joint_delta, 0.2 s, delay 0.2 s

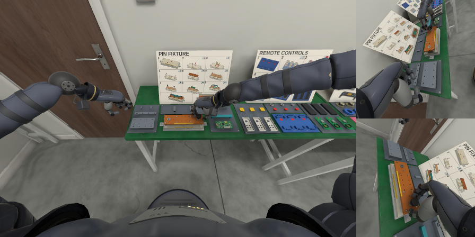R joints 117 36 -139 112 76 -19 34, 508 -110 877, 0 -1 -100, 65 76 -1, 31, tips 15 24 124, 24 70 125, 6 70 125, -10 40 66, -22 39 60. L joints 62 70 -61 111 94 -60 -19, 493 262 925, 0 0 -100, -58 81 -1, 11, tips 18 -28 106, 17 -66 108, 7 -43 74, -10 -40 66, -21 -39 59. Torso joints 644. Base. Head 0 52. Camera 125 0 1348, 62 0 -79, 0 -100 0

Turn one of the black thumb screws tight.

R426547599439827439005499t500500500i500500500m500500500r500500500l500500500 L500501500500501500499501t500500500i500500500m500500500r500500500l500500500 T499 B500500500 E499500
